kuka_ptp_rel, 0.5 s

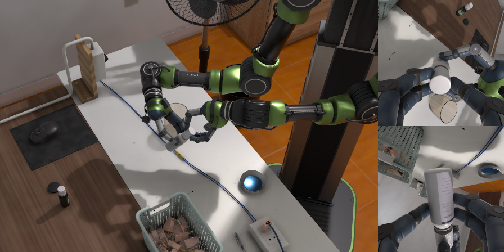R joints 82 6 83 -98 102 -41, 311 -500 223, 49 72 -49, -86 31 -40, 26, tips 0 -21 144, 12 22 146, -12 22 146. L joints -66 24 73 55 -37 106, 304 -461 264, 13 -61 -78, -31 -77 55, 16, tips 0 18 144, 12 -17 146, -12 -14 146. Torso joints 728. Camera 1376 -243 1593, -63 -13 -77, -24 97 3

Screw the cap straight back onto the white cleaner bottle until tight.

R: GRIP(11.0)
L: PTP_REL {A1 1.98, A2 9.28, A3 -9.59, A4 -6.71, A5 -34.28, A6 -38.89}
L: GRIP(1.0)
L: SET_thumb({thumb_x 0.0, thumb_y -4.0, thumb_z -3.0})
L: SET_index({index_x 0.0, index_y 2.0, index_z -1.5})
L: SET_middle({middle_x 0.0, middle_y 3.3, middle_z -1.8})
